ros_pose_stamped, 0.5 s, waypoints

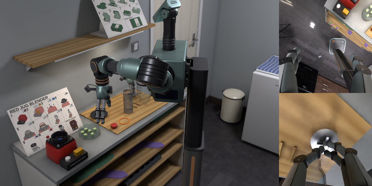R 382 -641 59, -16 -7 -98, 4 -100 7, 1, tips 0 -10 145, 12 13 148, -12 2 144. L 314 325 446, 0 0 -100, 0 -100 0, 126, tips 0 75 145, 12 -74 147, -12 -74 147. Base. Camera -59 1461 1158, 16 -87 -46, -99 -17 -2
right_pose: {position: {x: 0.3822, y: -0.6406, z: 0.0589}, orientation: {x: 0.996, y: 0.017, z: -0.079, w: 0.036}}
right_gripper: {position: 0.0007}
right_thumb: {thumb_x: 0.0000, thumb_y: -0.0102, thumb_z: 0.1451}
right_index: {index_x: 0.0115, index_y: 0.0128, index_z: 0.1476}
right_middle: {middle_x: -0.0115, middle_y: 0.0023, middle_z: 0.1441}
left_pose: {position: {x: 0.3137, y: 0.3246, z: 0.4457}, orientation: {x: -1.000, y: 0.000, z: 0.001, w: 0.001}}
left_gripper: {position: 0.1261}
left_thumb: {thumb_x: 0.0000, thumb_y: 0.0751, thumb_z: 0.1454}
left_index: {index_x: 0.0115, index_y: -0.0741, index_z: 0.1465}
left_middle: {middle_x: -0.0115, middle_y: -0.0741, middle_z: 0.1465}
base: {forward: 0.0000, left: 0.0000, turn_left: 0.000}

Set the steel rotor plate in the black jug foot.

right_pose: {position: {x: 0.4604, y: -0.5115, z: 0.0808}, orientation: {x: 0.971, y: 0.223, z: -0.068, w: 0.051}}
right_gripper: {position: 0.0000}
right_thumb: {thumb_x: 0.0000, thumb_y: -0.0028, thumb_z: 0.1422}
right_index: {index_x: 0.0115, index_y: 0.0014, index_z: 0.1433}
right_middle: {middle_x: -0.0115, middle_y: 0.0021, middle_z: 0.1443}
left_pose: {position: {x: 0.3145, y: 0.3257, z: 0.4507}, orientation: {x: -1.000, y: 0.000, z: 0.001, w: 0.001}}
base: {forward: 0.0000, left: -0.0001, turn_left: 0.000}
